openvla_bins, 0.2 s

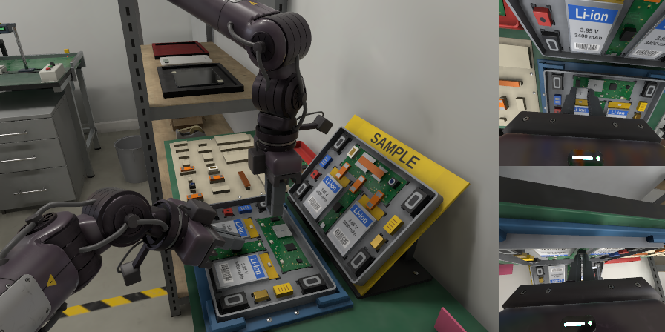R -25 125 561, 67 30 68, -55 -40 73, 2. L 45 70 616, 0 88 48, 28 46 -84, 21. Base. Camera 399, 0 -88 -47

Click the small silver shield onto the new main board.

128 128 128 128 128 128 14 139 142 104 128 128 128 23 128 128 128
